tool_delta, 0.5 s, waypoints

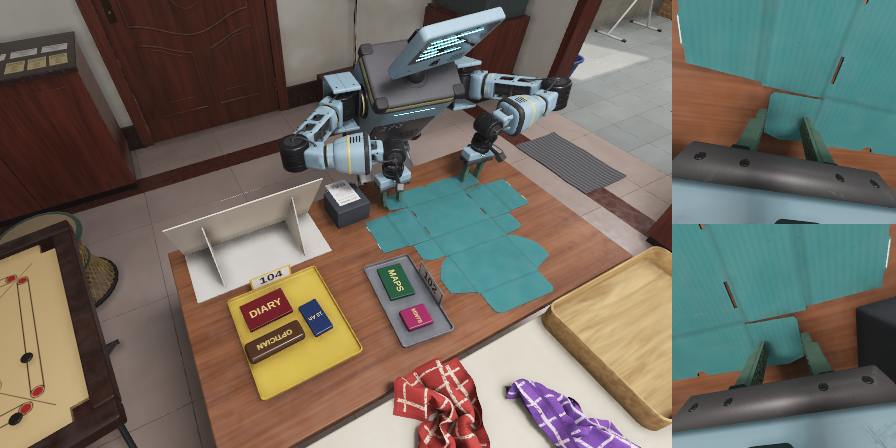R 177 890 950, 6 100 2, -92 6 -38, 46. L 479 891 1075, -5 100 -2, -92 -6 -38, 47. Base. Camera 916, -1 73 69, 100 2 0

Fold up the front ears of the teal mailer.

R500475465502500498498 L501525464499500500497 B500500500
